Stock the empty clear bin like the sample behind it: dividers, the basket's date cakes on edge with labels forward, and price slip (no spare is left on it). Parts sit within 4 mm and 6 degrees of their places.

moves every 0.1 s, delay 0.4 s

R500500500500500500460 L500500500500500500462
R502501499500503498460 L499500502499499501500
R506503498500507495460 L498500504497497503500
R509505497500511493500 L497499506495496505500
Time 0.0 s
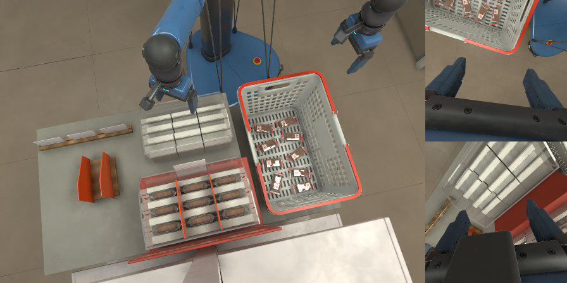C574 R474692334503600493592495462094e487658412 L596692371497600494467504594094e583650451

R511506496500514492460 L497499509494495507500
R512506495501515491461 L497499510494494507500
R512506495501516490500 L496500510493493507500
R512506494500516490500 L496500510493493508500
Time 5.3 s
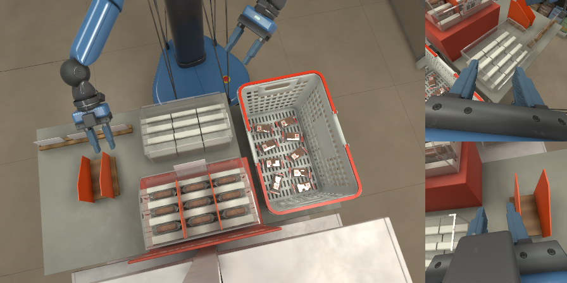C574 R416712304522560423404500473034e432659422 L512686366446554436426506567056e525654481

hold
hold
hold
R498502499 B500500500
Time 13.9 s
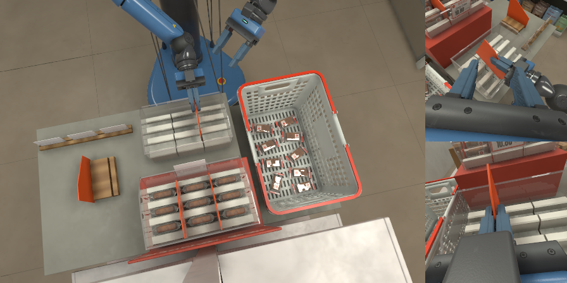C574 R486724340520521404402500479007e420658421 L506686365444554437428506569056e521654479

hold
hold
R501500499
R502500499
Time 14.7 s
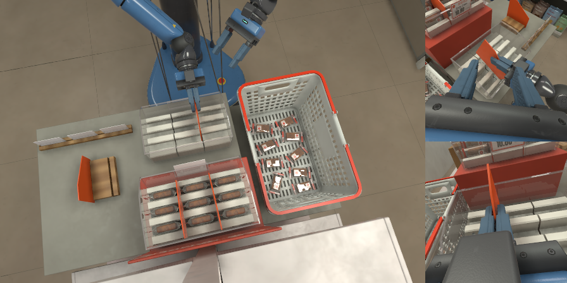C574 R486724340520520404402500479007e420658421 L506686364444554437428506569056e521654479

R498502499
R499502499
R501502499
hold
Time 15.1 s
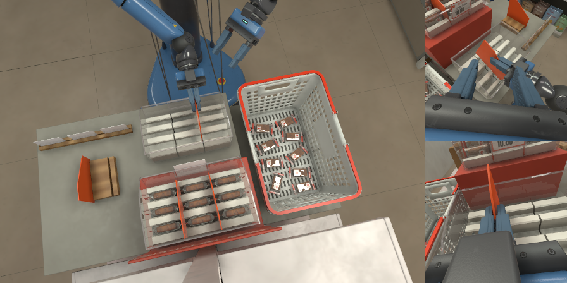C574 R486724340521519404402500479007e420658421 L506686364444554437428506569056e521654479

hold
hold
R500504498501499500500
R501506497503499500500
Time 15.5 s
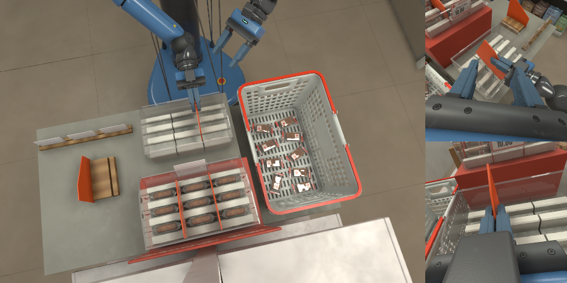C574 R486724340520519404402500479007e420659421 L506686364444554437428506569056e521654479

R500508496503500500500
R500510495504500500500
R500501499499500500500
hold
hold
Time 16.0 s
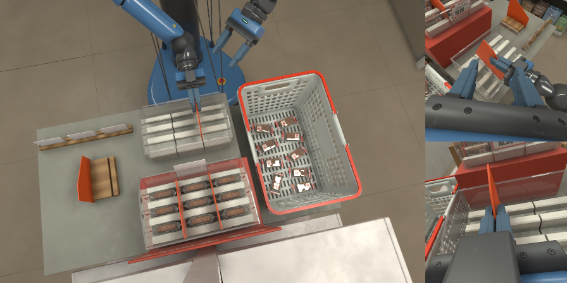C574 R486724339521522405402500479007e420658421 L506686365444554437428506569056e521654479

R500500499
hold
hold
R498501498500499499500
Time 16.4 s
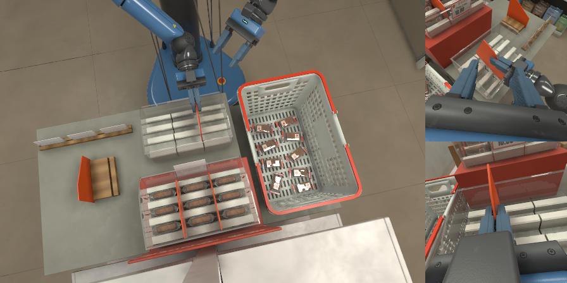C574 R486724339521521405402499479007e420659421 L506686364444554437428506569056e521654479

R496501498
R498502499
R502502500
R504502500
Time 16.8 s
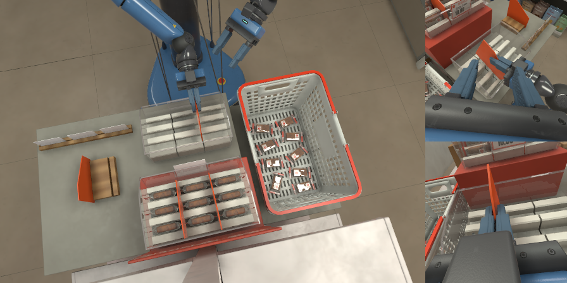C574 R486724339521521405402500478007e420658421 L506686364444554437428506569056e521654479

R505502500
R502502500
R498502499
hold
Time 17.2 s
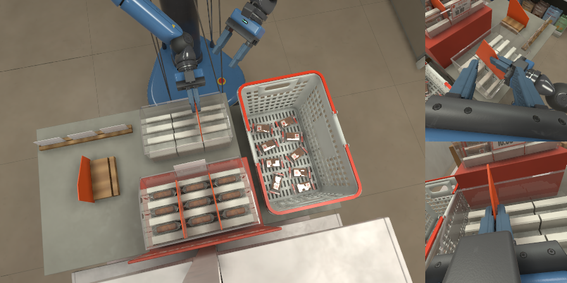C574 R486724339521521405402500478007e419658421 L506686364444554437428506569056e521654479

hold
hold
R499503499500500500500
R499505498501500501500
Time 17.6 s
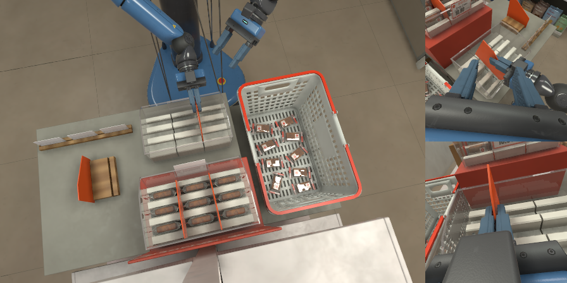C574 R486724339522521405402501478007e420658421 L506686364444554437428506569056e521654479

R499507498502500501500
R500500500500500500500
hold
hold
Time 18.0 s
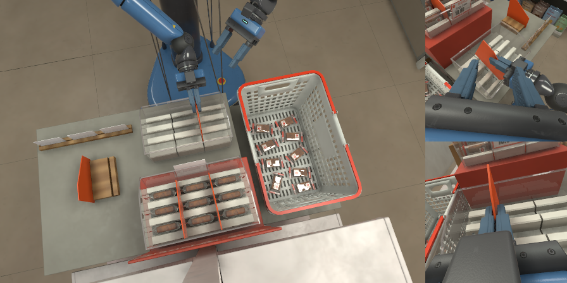C574 R486724339522522405402501478007e420658421 L506686364444554437428506569056e521654479

hold
hold
hold
R502497500499500500500
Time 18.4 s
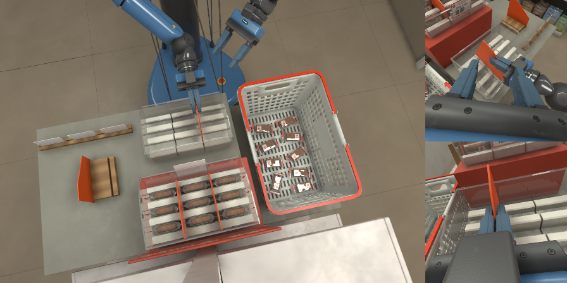C574 R487725339522522405402501478007e420659421 L506686364444554437428506569056e521654479

R504495500498500500500
R502496500
R497498499
R494500499500500499500
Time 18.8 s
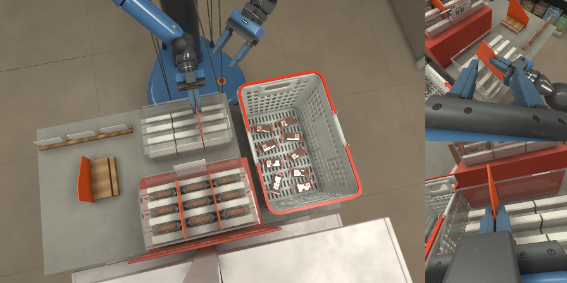C574 R487724339522522405402500478007e420659421 L506686364444554437428506569056e521654479

R495500500
R499500500
R503500500
hold
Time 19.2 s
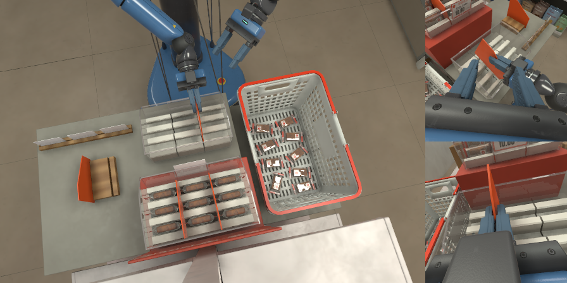C574 R486723339522521405402501478007e419658421 L506686364444554437428506569056e521654479

hold
hold
hold
R500501500501500501500
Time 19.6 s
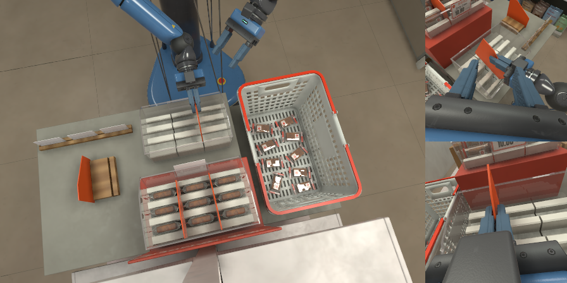C574 R486723339522521405402501478007e419658421 L506686364444554437428506569056e521654479

R501503498503500501500
R501505496505500501500
R501505496506500501500
R501505496506500501500
R501505497505500501500
